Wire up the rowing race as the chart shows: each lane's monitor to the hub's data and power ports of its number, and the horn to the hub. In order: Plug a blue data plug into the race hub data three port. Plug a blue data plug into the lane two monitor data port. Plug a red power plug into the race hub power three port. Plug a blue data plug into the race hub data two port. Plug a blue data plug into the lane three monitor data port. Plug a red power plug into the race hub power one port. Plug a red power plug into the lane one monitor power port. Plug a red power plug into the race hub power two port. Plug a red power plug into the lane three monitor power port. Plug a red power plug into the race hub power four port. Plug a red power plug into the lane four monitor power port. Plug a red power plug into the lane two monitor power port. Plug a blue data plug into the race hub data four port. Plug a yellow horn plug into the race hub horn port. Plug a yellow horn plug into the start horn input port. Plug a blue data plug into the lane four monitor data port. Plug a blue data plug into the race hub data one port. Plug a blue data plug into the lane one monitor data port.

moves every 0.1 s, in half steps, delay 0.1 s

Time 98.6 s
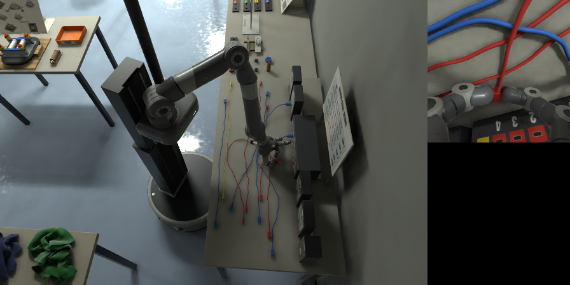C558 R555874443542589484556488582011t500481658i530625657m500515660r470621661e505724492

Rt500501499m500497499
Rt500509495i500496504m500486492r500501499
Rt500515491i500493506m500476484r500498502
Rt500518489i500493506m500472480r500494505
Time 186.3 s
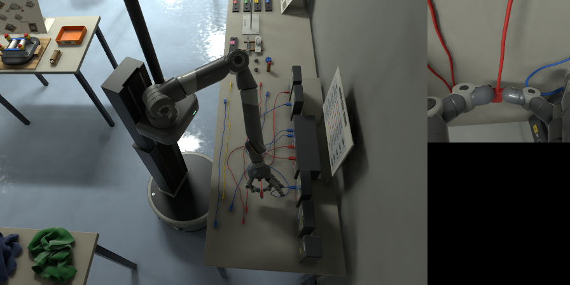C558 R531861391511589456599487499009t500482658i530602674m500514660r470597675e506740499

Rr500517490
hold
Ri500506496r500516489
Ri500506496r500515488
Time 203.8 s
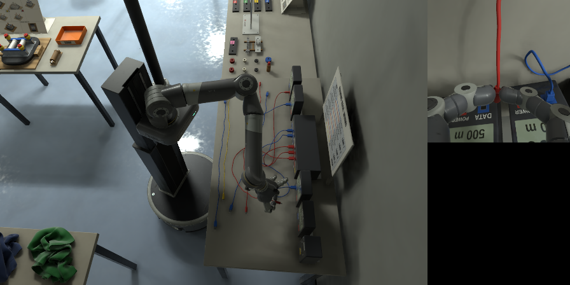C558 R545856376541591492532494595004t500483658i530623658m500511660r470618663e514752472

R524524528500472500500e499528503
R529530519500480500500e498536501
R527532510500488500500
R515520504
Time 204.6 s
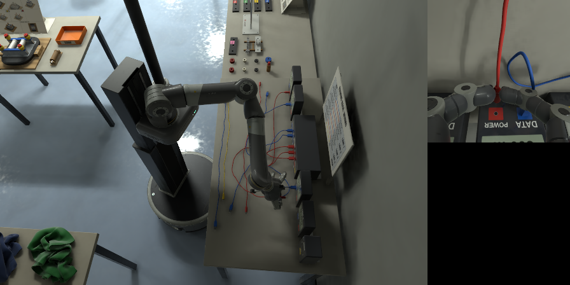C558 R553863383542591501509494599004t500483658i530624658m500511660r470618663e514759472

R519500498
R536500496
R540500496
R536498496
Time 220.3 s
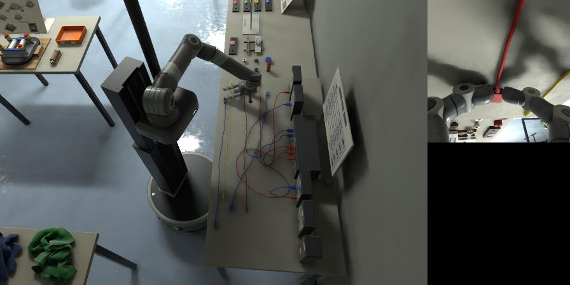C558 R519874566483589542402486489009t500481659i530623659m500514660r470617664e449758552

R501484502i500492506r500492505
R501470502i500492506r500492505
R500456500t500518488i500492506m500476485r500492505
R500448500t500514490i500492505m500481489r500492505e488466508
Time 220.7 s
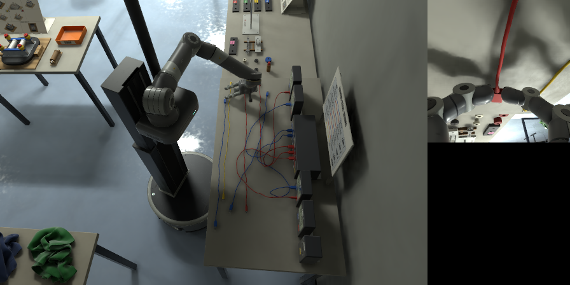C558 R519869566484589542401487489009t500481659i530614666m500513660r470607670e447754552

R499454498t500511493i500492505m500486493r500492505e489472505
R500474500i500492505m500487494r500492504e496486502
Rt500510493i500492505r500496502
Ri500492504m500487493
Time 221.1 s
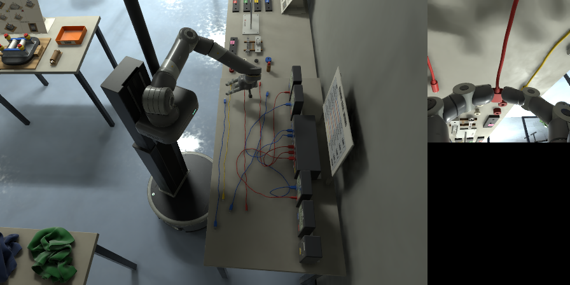C558 R519861566485589542401488489009t500482659i530605671m500514660r470599675e446750553

Ri500496502r500498500
Ri500512492m500486492r500511494
Ri500516490r500517490
Ri500516490r500516490
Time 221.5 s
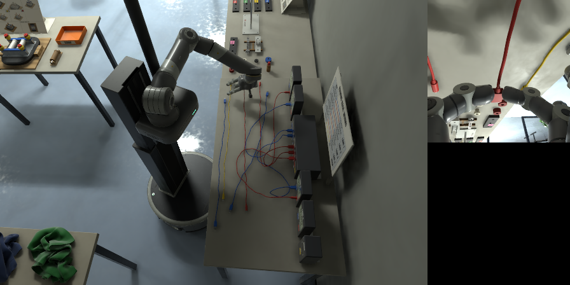C558 R519861566484589542401488489009t500482658i530601674m500514661r470598675e446750553

Ri500515488r500516489
Ri500513489r500515488
hold
Ri500505496
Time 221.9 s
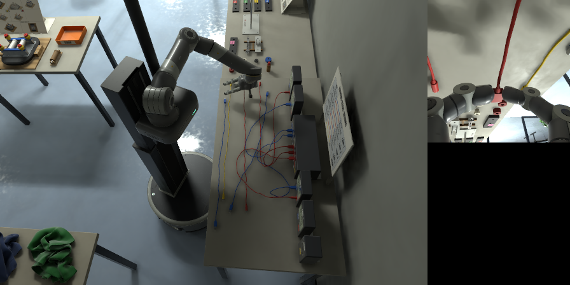C558 R519861566484589542401488489009t500482658i530622658m500514661r470622659e446750553

Rr500505495
hold
hold
R525494488500508500500
R553490477500518500500
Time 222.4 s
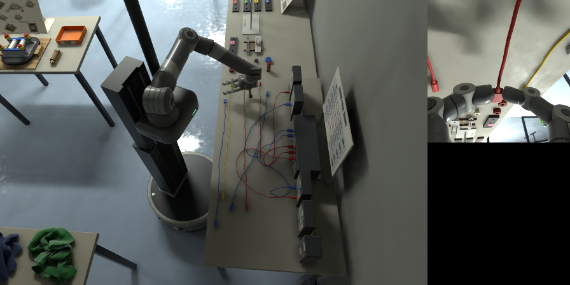C558 R519861566484589543401488490009t500482658i530626656m500514661r470624658e447750552

R572486460500524500500
R578484445499530498500e547500482
R574484432501534497500e542498482
R564488419501536497500e542496482
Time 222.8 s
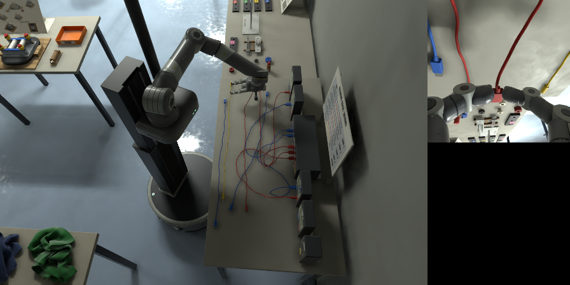C558 R536858556494589544401488510009t500482658i530626656m500514661r470624658e458749548

R555490410499536498500
R543492404499534498500
R533494401499534498500
R527494399499536498500e527498483
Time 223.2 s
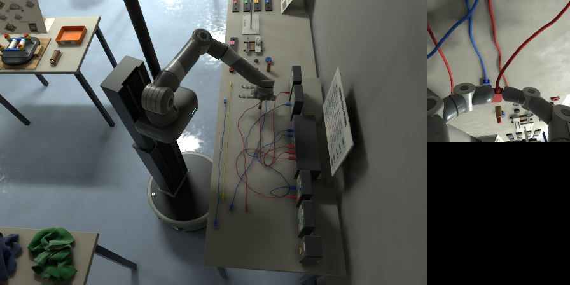C558 R547856535507589544408489537009t500482658i530626656m500514661r470624658e467746544

R522496397499536498500e527500483
R517498399497534499500e527498483
R512496417497528499500e524496484
R504500438499520498500e518502487
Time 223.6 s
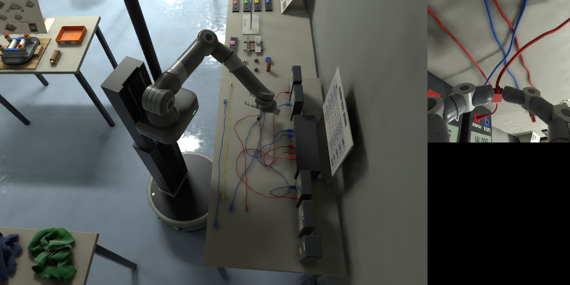C558 R552855515518589541419490558009t500482658i530626656m500514661r470624658e471746541

R502500448499518498500e512502492
R505498449498518501500e512500492
R504500447498518501500
R501502446500518500500
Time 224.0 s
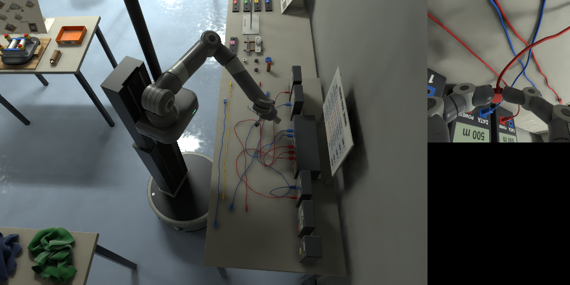C558 R553855501525590537430490571009t500482658i530626656m500514661r470624658e476746537

R502498448499516498500
R501498446497518499500
R500500449498518501500e513508490
R499500447500518500500
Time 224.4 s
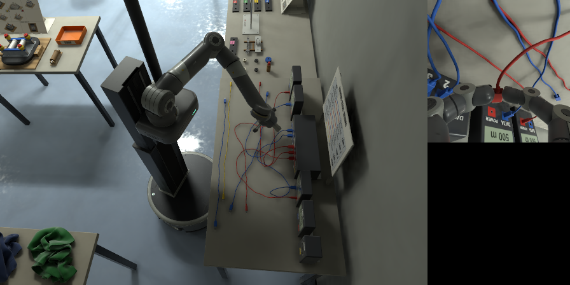C558 R554855490530590533439491579009t500482658i530626656m500514661r470624658e479745535

R501500446499518498500
R500500445499520498500
R497502424498526501500e527504474
R497502404498532501500e532510469
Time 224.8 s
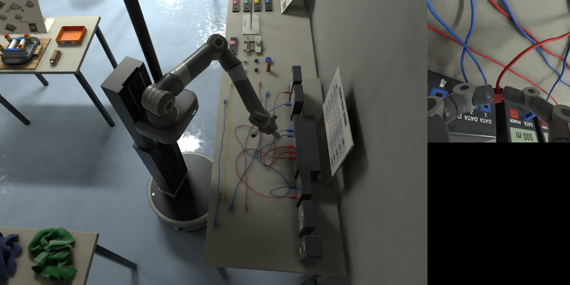C558 R554855476535590527453492588009t500482658i530626656m500514661r470624658e485746530

R497502395497536499500e536508463
R494500394499536498500e537506461
R493502395498536501500e536508459
R494506399498536501500e532514460
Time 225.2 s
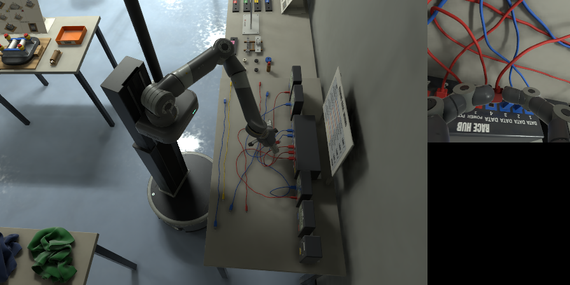C558 R553856452541590516479492597009t500482658i530626656m500514661r470624658e493747521

R504512410497532499500
R512522422497526499500
R518526445498518501500
R520528468498512501500
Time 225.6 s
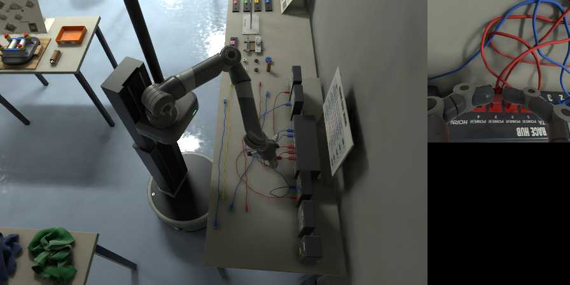C558 R554859435544590507500493600009t500482658i530626656m500514661r470624658e498750514

R514518487
hold
hold
hold
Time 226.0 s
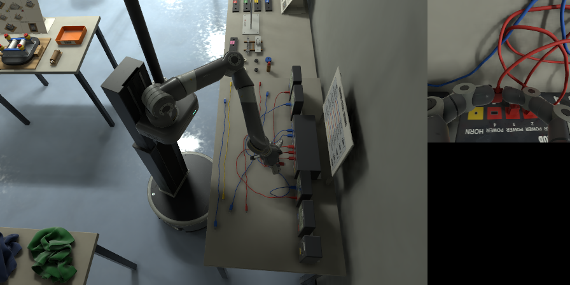C558 R556863430543590504505493600009t500482658i530626656m500514661r470624658e500753510

hold
R519498498502502499500e505504491
R536498496503502501500e508504485
R539500495e508506485
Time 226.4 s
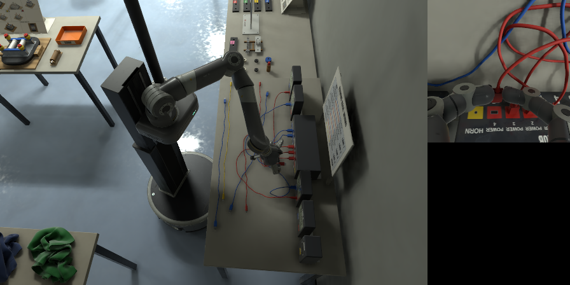C558 R559862430544590504506492600009t500482658i530626656m500514661r470624658e501754509

R536500496
R528498498
R522498499
R516500497
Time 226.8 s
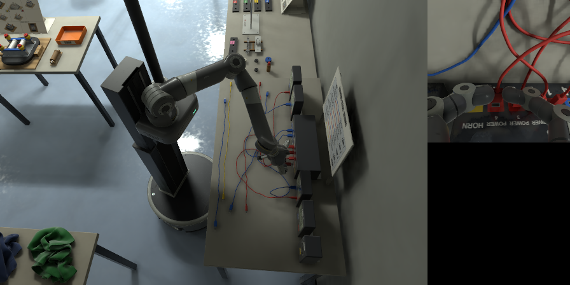C558 R566862430543590504506492600009t500482658i530626656m500514661r470624658e502754507

R514500498
R513500499
R513498500
hold
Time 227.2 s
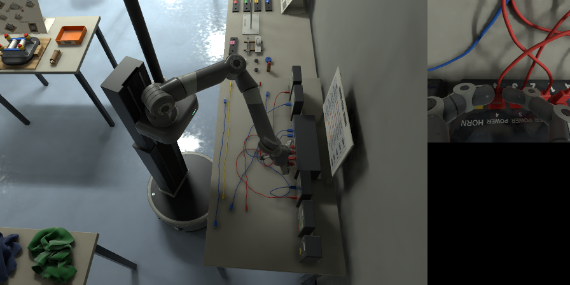C558 R569862429543590504506492600009t500482658i530626656m500515661r470624658e503755506

R509500500
hold
hold
R511500499
R517500499
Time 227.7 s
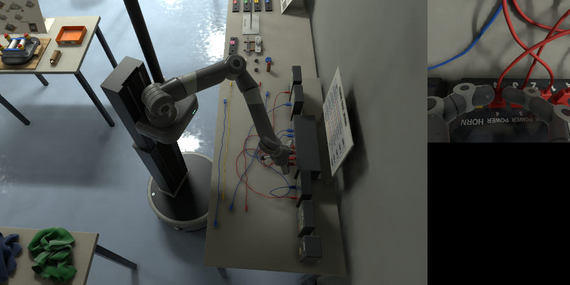C558 R569862429543590504506492600009t500482658i530626656m500515661r470624658e503755506

R520500500
R520500500i500501499
hold
R515498499501500497500
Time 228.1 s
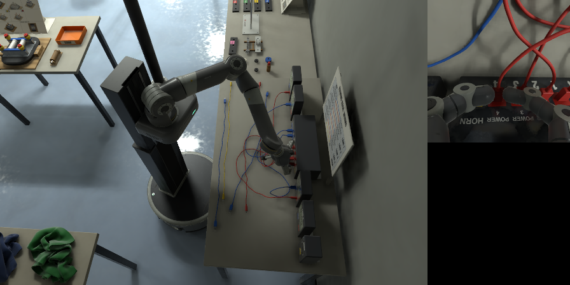C558 R571863429543590504506492600009t500482658i530626656m500515661r470624657e504755505

R509498500
R500498500
Re496504506
R500500500
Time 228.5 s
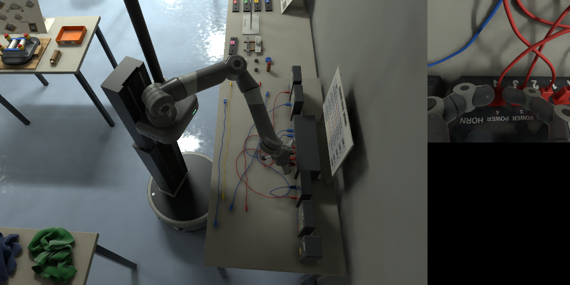C558 R571862429543590505506492600009t500482658i530627655m500515661r470624657e503755505

hold
hold
R498500501t500505497m500492496r500502498
R496500500t500499500m500499500r500501500
R494498501t500498500m500501500
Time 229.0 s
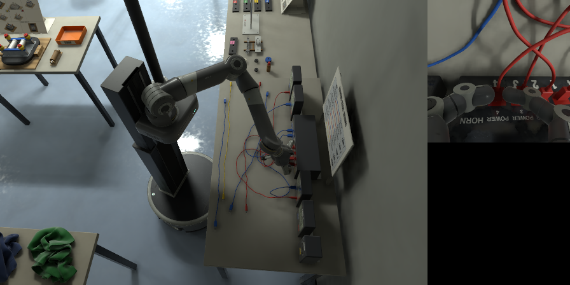C558 R571862429544590505506492600009t500482658i530627655m500515661r470624658e503755505

R489492501t500497500m500503500
R478474501500502500500t500495500m500505500r500499501
R466456498500506500500i500499501m500506499r500500501
R452450487501514502500r500501500
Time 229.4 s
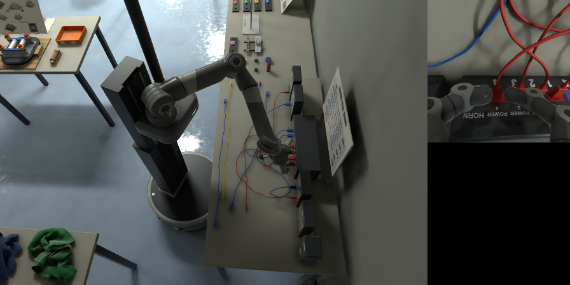C558 R567858429544590504507492599016t500479658i530627655m500518661r470624657e503753507

R442454476501524502500e486466522
R445474468502532499500i500499501
R453494465502536499500
R459504464500536500500
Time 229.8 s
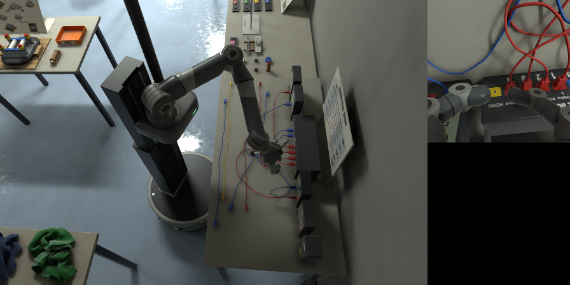C558 R554851423544590495530491595021t500477657i530625656m500521660r470625657e500744511

R460506461501536502500e497498508
R461504463500536500500e498498505
R459504464500536500500e498500501
R458504462500536500500
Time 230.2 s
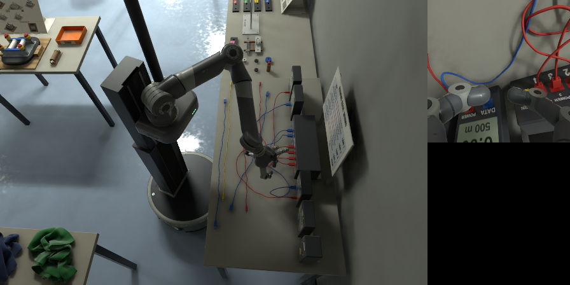C558 R545852414541590483555490583021t500477658i530625656m500521660r470625657e500744511

R461504463500536500500
R461504463500538500500
R461504463500536500500e505496491
R461504463500536500500e505498496
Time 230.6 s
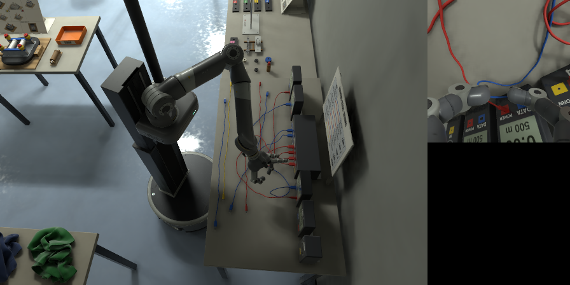C558 R537853406536589474574489566021t500477658i530625656m500521660r470625657e500742510

R461504463500536500500
R461504463500536500500
R461504463500536500500
R461504463498536501500e509492481
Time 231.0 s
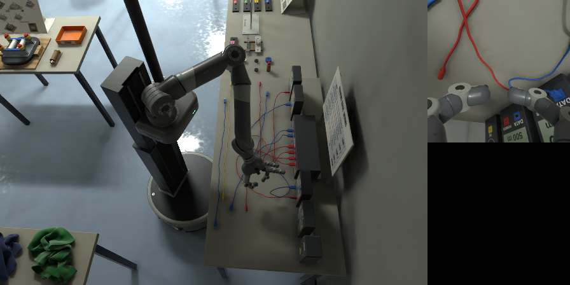C558 R527854398528589465590488543021t500477658i530625656m500521660r470625657e502740507

R461504463498536501500e509492478
R461504463500536500500e512488474
R462506462500536500500
R464514462500534500500
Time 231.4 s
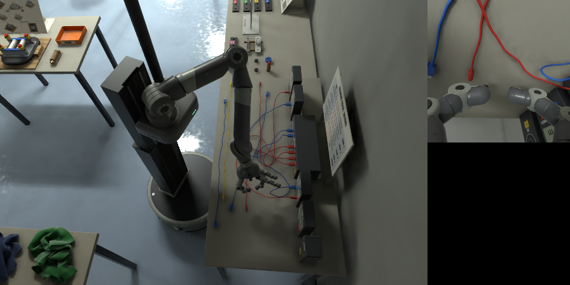C558 R517855388516589458598488512021t500477658i530625656m500521660r470625657e506737499

R470520464499530498500
R476528467500522500500
R481530474500514500500e513526472
R491520485
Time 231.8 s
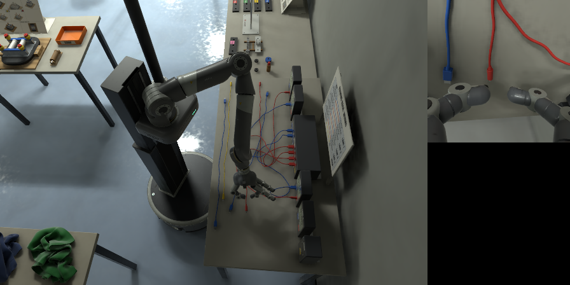C558 R512860382509589456599487496021t500477658i530625656m500521660r470625657e509738492

hold
hold
hold
R500500500
R500510496500498500500
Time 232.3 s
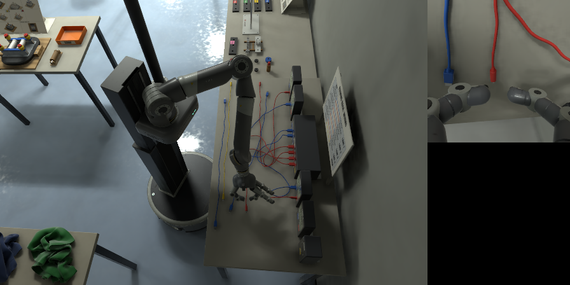C558 R511862381509589456599487494021t500477658i530625656m500521660r470625657e509741490

R498528486500492500500
R496542482501488502500
R497542484500490500500
R498534490500494500500e500550500
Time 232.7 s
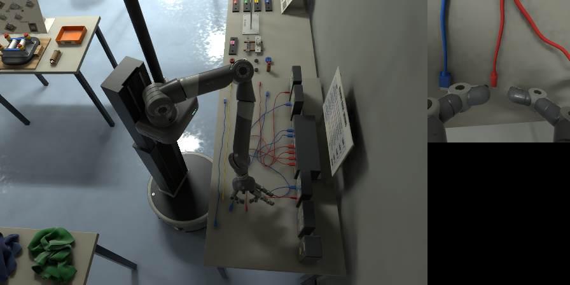C558 R511867378511589456599488499021t500477658i530625656m500521660r470625657e510747488

R498526496e499534503
R499518498e499520503
R500512500499500498500e500508500
Re500502500
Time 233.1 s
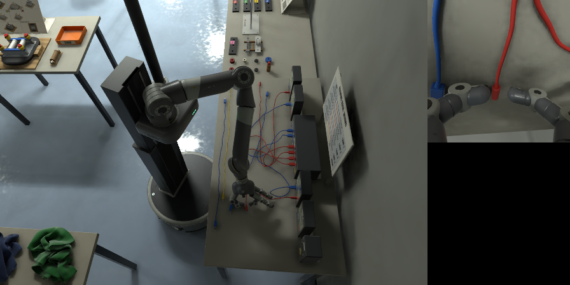C558 R510874377512589457599488502021t500477658i530625656m500521660r470625657e511755487

hold
hold
hold
Rt500505500m500495500
hold
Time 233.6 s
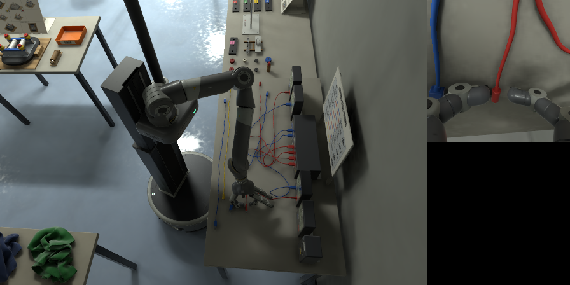C558 R510874377512589456599488502021t500477658i530625656m500521660r470625657e511755487

Rm500495500
Rt500503500m500495500
Rt500503500m500495500
Rt500503500m500495500
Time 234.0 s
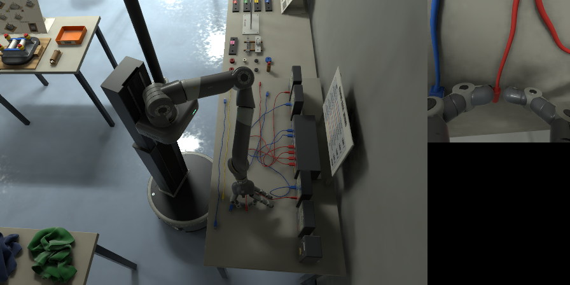C558 R510874377512589456599488502010t500482658i530625656m500515660r470625657e511755487

Rt500504500m500495500
Rt500504500m500495500
Rt500499500m500499500
R500502500t500505497i500496503m500490495r500497503
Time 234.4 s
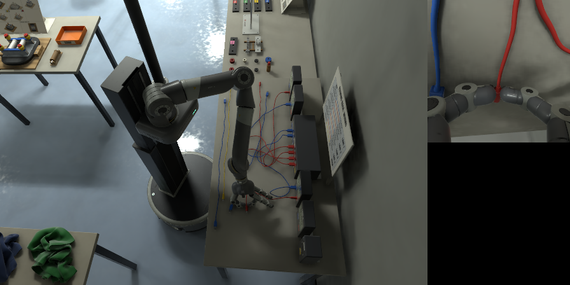C558 R510874377512589456599488502004t500484659i530625656m500512661r470625657e511755487

Rt500511494i500493506m500482489r500493506
Rt500515491i500493506m500477484r500493506
R499498498i500492506r500492506
R499490498i500492506r500492506
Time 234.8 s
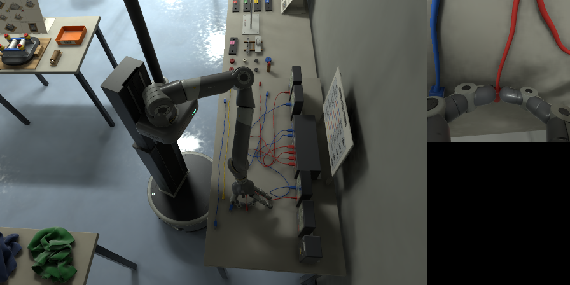C558 R510874377512589456599487502004t500484659i530620661m500511661r470619662e511755487

R500476500t500515490i500492506r500492506
R500464500i500492505m500477484r500492505
R500456500i500492505r500492505
R499450498i500492505r500492505e497462508
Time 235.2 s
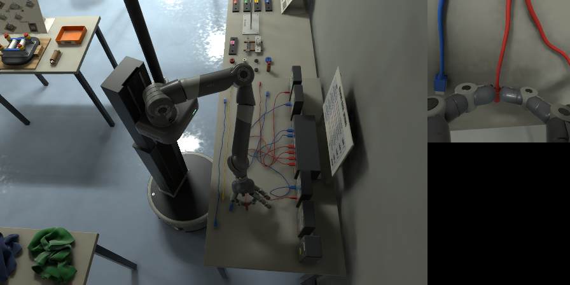C558 R510866377512589456599487502004t500484659i530609669m500511661r470608670e511748488

R500460500i500492505r500492505e496472511
R500480500i500492505r500493504
Ri500491504r500496502
hold
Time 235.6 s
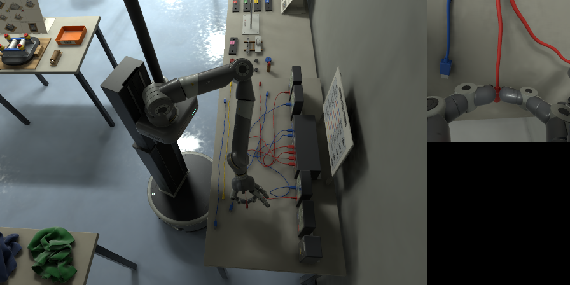C558 R510861377512589456599487502004t500484659i530601674m500511661r470600674e510745489

Ri500495502r500498501
Ri500513493r500512493
Rr500513492
Ri500513492r500513492
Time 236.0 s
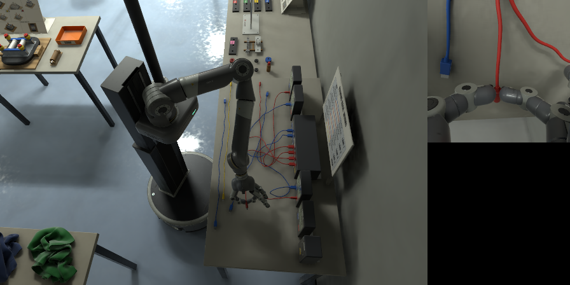C558 R510861377512589456599488502004t500484659i530601673m500511661r470604672e510744489

Ri500513492r500513491
Ri500512491r500512491
Ri500511491r500510492
Ri500510491
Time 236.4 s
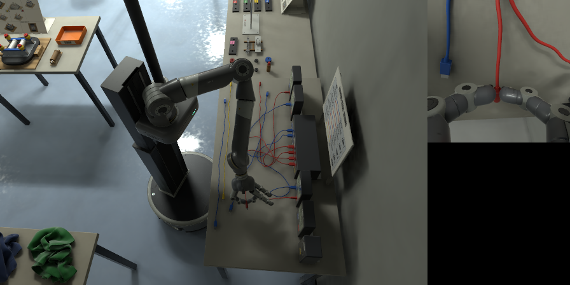C558 R510861377512589456599488502004t500484659i530618662m500511661r470621660e510745489

Ri500505496r500504496
hold
hold
R511498499500490500500
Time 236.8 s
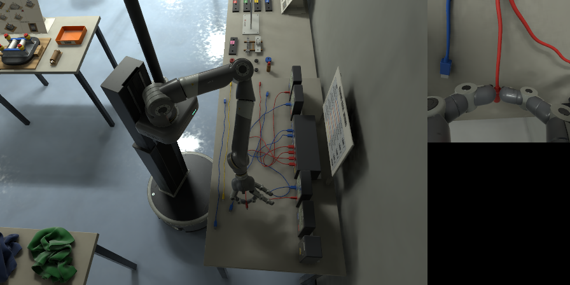C558 R510861377512589456599488502004t500484659i530624657m500511661r470621660e510745489

R522494496499480503500
R531492494499474503500
R537490494500468500500e501520497
R540490490500466500500e503524496
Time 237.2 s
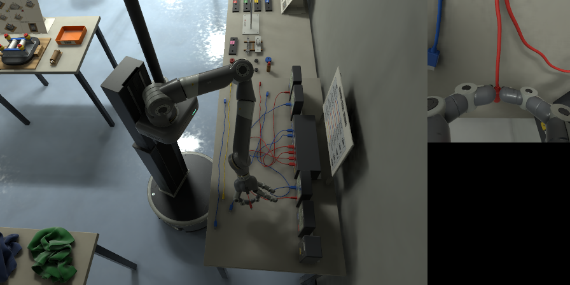C558 R517860376519589459597489522004t500484659i530623658m500511661r470621660e510747489

R539490488498464501500
R539492488500464500500
R537492485500466500500
R538492482500466500500
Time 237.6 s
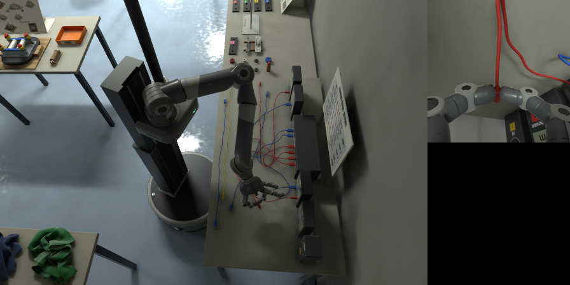C558 R525858374528589464589490544004t500484659i530623658m500511661r470621660e511750486

R538492482500466500500e508512470
R536492478498466501500e507516468
R535492475498464501500e508512461
R531494472500464500500e508512452
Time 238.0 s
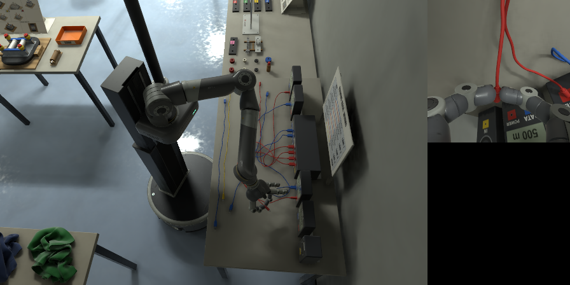C558 R535856369536589473572492569004t500484659i530623658m500511661r470621660e513754477

R529496468500466500500
R528496465500466500500
R523498465500466500500
R517500461497466499500
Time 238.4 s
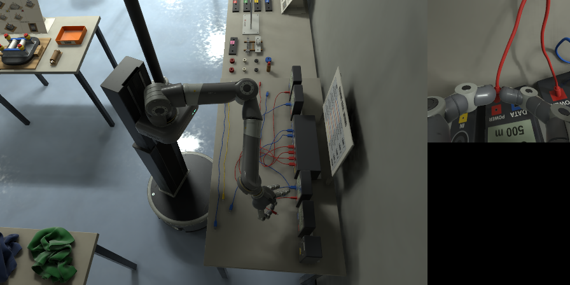C558 R541855362541590484550493586004t500484659i530623658m500511661r470621660e514756464

R513500458497466499500
R511502457500466500500e497514433
R511506457500466500500e494520430
R513514458497468499500
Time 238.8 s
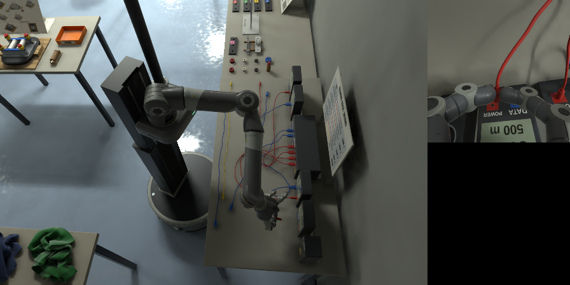C558 R544856352543590494526494597004t500484659i530623658m500511661r470621660e514759449

R518520463499472498500
R523528474500482500500
R523530483499490498500
R516518492
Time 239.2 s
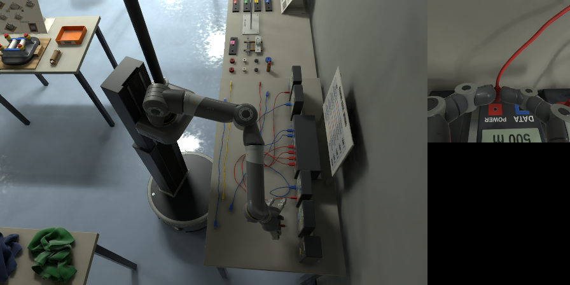C558 R548862346544590501510494599004t500484659i530623658m500511661r470621660e511764438

R504506498
R501500502500500500500
hold
hold
